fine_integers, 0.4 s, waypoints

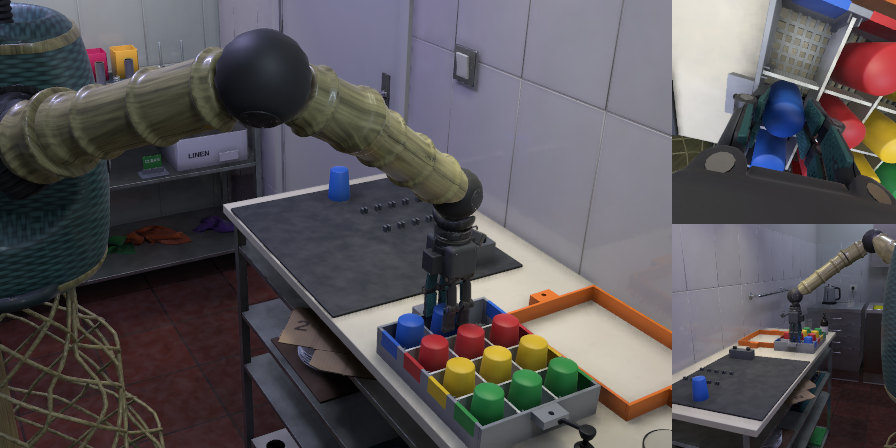R 751 -387 76, 0 0 -100, 21 -98 0, 45. Base. Camera 227 -1512 841, 25 87 -44, 96 -27 1
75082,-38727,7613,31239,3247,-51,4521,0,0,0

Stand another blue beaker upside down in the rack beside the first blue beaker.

75109,-38791,7458,31239,3249,-37,5636,19,1,1
